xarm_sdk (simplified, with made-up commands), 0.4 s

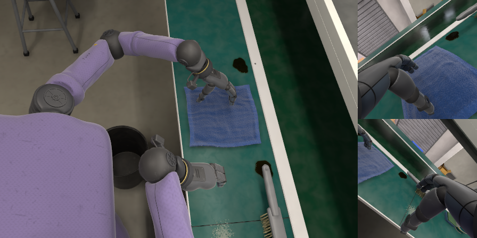R 523 -4 944, 0 0 -100, 100 0 0, 83, tips 17 -11 104, 26 92 107, 7 92 107. L 636 305 812, -5 -16 -99, -99 10 3, 83, tips 17 11 104, 26 -92 107, 7 -92 107. Camera 415 -280 1767, 9 48 -87, 99 -13 3
right.set_servo_cartesian([522.9, -3.8, 944.5, -180.0, 0.1, 90.0])
right.set_gripper_position(850)
right.move_thumb(16.7, -10.8, 104.2)
right.move_index(26.3, 91.7, 106.6)
right.move_middle(7.2, 91.7, 106.6)
left.set_servo_cartesian([636.1, 304.5, 812.2, 178.1, -9.7, -95.5])
left.set_gripper_position(850)
left.move_thumb(16.7, 10.8, 104.2)
left.move_index(26.3, -91.8, 106.6)
left.move_middle(7.2, -91.8, 106.6)

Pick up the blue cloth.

right.set_servo_cartesian([523.3, -3.9, 943.8, -180.0, 0.0, 90.0])
left.set_servo_cartesian([648.4, 293.7, 810.1, 179.0, -5.3, -97.4])
